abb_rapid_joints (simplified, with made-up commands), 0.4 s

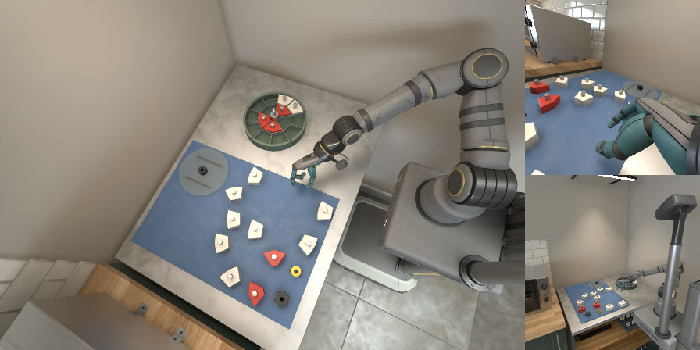R joints 73 68 82 125 -61 22 32, 454 119 98, -17 55 -81, 96 29 0, 16, tips 13 20 105, 13 59 106, 6 37 62. Torso joints 580. Base. Camera 384 368 855, 24 -28 -93, -90 -43 -10
MoveAbsJ [73.1,67.6,81.7,124.7,-60.9,22.3,31.6], v10, fine, tool0;
g_MoveTo 15.8;
Set_thumb [12.8,19.6,104.8];
Set_index [13.0,59.0,105.7];
Set_middle [5.6,36.9,62.0];
Set_torso [580.3];
Set_base [0.0,0.0,0.0];

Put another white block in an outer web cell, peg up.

MoveAbsJ [73.1,67.6,81.7,124.6,-60.9,22.4,31.6], v80, fine, tool0;
g_MoveTo 15.6;
Set_thumb [13.0,19.2,104.5];
Set_index [13.0,58.9,105.7];
Set_middle [5.6,36.9,62.1];
Set_base [11.2,22.4,0.1];
